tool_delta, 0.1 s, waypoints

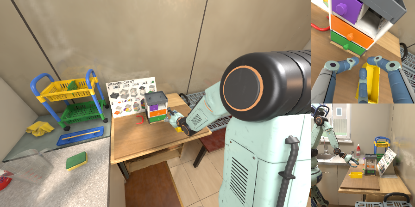R 101 519 515, -27 56 78, 95 1 32, 22, tips 0 -19 147, 16 9 146, -16 9 147. Base. Camera 653, 0 61 79, 100 0 0

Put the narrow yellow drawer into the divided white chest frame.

R476538500502500498501i500501500m500500500 B500501500
